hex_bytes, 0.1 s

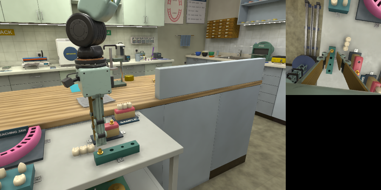R -154 312 513, 0 100 1, -45 -1 89, 30. Camera 408, 0 31 95, 100 1 0

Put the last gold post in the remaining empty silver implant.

8097EB872800800800D44
